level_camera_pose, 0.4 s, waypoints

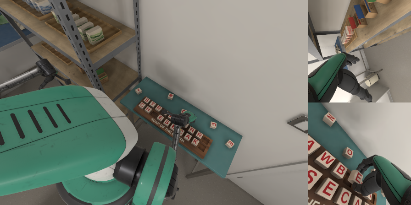R 241 810 348, 21 97 -13, 59 -1 81, 31, tips 15 24 125, 23 70 125, 7 70 125, -10 43 56, -22 42 51. L -587 659 522, -69 70 -20, 1 -27 -96, 96, tips 15 12 123, 21 -106 124, 4 -106 125, -13 -107 122, -28 -104 102. Base. Camera 879, 4 85 52, 100 -5 0
R560703337521597487559499581031t500500500i500500500m500500500r500500500l500500500 L353665381431570480501473404096t500500500i500500500m500500500r500500500l500500500 B500500500

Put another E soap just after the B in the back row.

R560706337520597487559499581017t501514497i499493499m500493498r500499500
